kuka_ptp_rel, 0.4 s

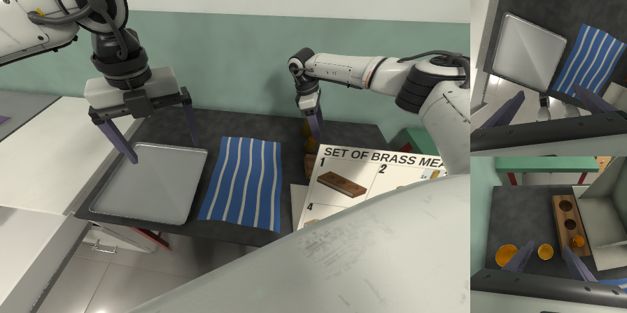R joints 85 49 -98 63 -103 105 -31, 460 -503 112, -38 -35 -86, -70 72 1, 78. L joints 101 16 -86 91 -79 97 -104, 440 24 260, 0 0 -100, 0 -100 0, 128. Torso joints 394. Base. Camera 140 -28 557, 57 -23 -79, -38 -93 0

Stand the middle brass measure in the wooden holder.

R: PTP_REL {A1 0.02, A2 -0.57, A3 0.00, A4 -1.18, A5 -0.09, A6 -0.08, A7 -0.64}
